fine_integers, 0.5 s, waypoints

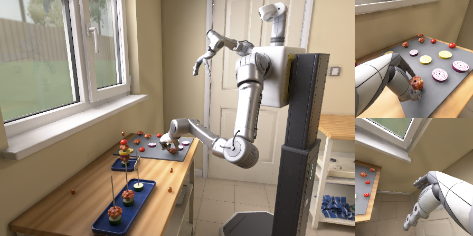R 559 -59 429, 0 0 -100, 100 0 0, 104, tips 9 -10 133, 25 112 135, 7 113 135, -11 113 131. L 442 353 39, 10 -41 -91, -97 -22 0, 28, tips 13 -17 134, 16 -75 135, 7 -47 80, -11 -44 71. Base. Camera -397 1192 536, 67 -70 -26, -73 -69 -1
55914,-5873,42948,22210,22217,-45,10370,876,-996,13307,2489,11224,13492,652,11267,13535,-1137,11307,13135,44226,35295,3890,22142,-17627,4926,2806,1309,-1707,13396,1604,-7532,13518,708,-4734,7985,-1101,-4375,7108,0,0,0

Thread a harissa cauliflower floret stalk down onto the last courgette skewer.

55930,-5858,42944,22212,22219,-51,10370,877,-993,13309,2491,11221,13493,655,11266,13535,-1140,11305,13136,42532,38224,9603,23077,-16607,5115,1077,1428,-3027,13195,1783,-6244,13222,713,-4742,7375,-1100,-4379,6577,-1,0,3
